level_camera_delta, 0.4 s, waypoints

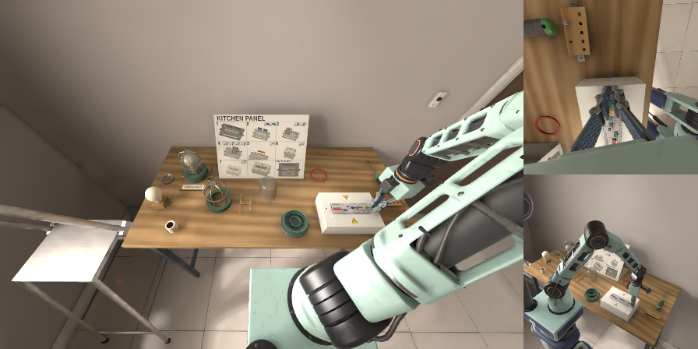R 440 594 335, 1 100 0, 22 -1 -98, 7. Base. Head 0 50. Camera 687, 0 77 64, 100 0 0

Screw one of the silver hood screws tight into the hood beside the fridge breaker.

R496500500501569500515 B500500500
